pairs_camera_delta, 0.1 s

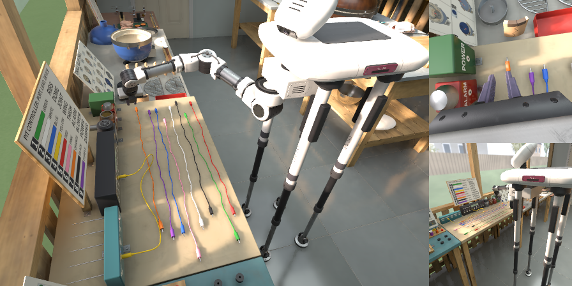R -425 -208 1397, -23 33 91, 92 -22 32, 23. Base. Camera 882, 5 -74 -67

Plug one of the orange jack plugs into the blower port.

position x=-5 y=-4 z=+24 rotation rx=+0.3 ry=+3.1 rz=+3.1
